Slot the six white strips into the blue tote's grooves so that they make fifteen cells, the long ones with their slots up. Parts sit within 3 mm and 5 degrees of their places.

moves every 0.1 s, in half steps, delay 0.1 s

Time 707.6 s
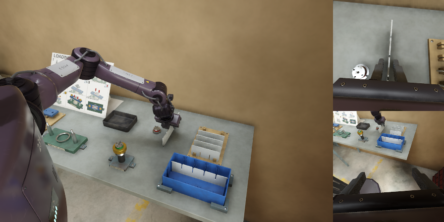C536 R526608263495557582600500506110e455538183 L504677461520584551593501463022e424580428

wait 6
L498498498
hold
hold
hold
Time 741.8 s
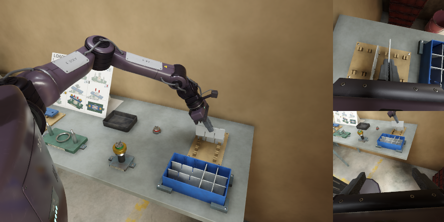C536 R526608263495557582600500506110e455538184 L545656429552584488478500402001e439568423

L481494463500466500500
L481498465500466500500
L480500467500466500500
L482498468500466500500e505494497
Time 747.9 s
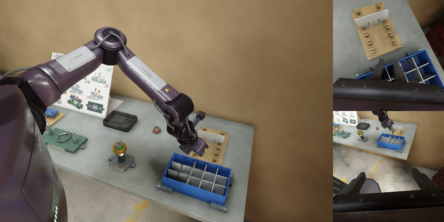C536 R527608263495557582600500506110e455538184 L530659402540585535565500424022e452560415

L518498541500536498500e451516531
L517500538500536500500e456514524
L519500539500536500500e463518519
L519498539500536500500
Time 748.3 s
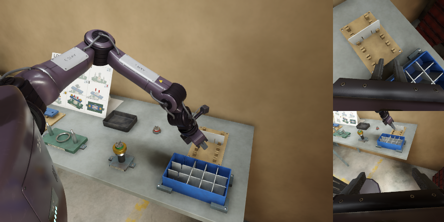C536 R526608263495557582600500506110e455538184 L535659410548585523542500409022e442563422

L519498539500536500500
L519498539500536498500e486514507
L517498538498536498500e491520506
L516498540498536500500
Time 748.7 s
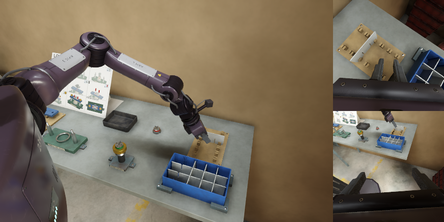C536 R527608263495557582600500506110e455538184 L540659419553584508515500401022e436566424

L518498542500536500500
L518498542500536500500
L519498545500536500500
L521498547500536498500
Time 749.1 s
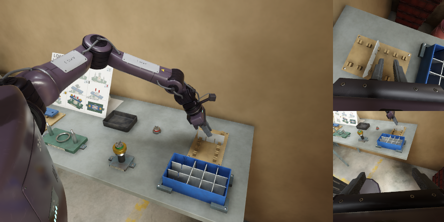C536 R526608263495557582600500506110e455538184 L544659429553585493487500401022e438568424

L520502549500532500500
L518506542500526500500
L512510531500518498500
L505506517
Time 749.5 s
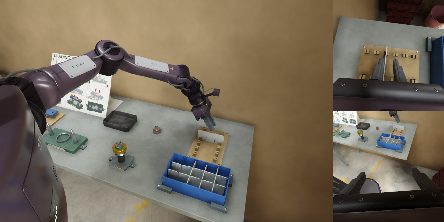C536 R527608263495557582600500506110e455538184 L549660439550584481465500406022e448571419

hold
hold
hold
L498516498
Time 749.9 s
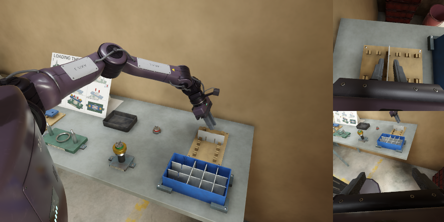C536 R526608263495557582600500506110e454538184 L549661440550584480463500407022e450573418

L498536498
L496546497
L498542500
L496534499
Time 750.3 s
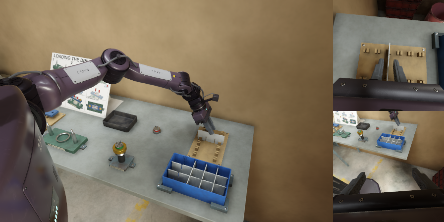C536 R527608263495557582600500506110e455538184 L550669440550584480464500407022e452577416

L496522499
L496510499
hold
hold
